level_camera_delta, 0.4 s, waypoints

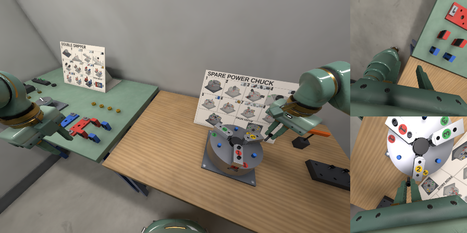R 353 352 247, 0 100 0, -47 0 88, 12. L -373 340 199, 0 100 -1, 18 1 98, 42. Base. Camera 537, 0 72 69, 100 0 0

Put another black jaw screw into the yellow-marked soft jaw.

R448498520500454501488 L500500500500500500500 B500500500
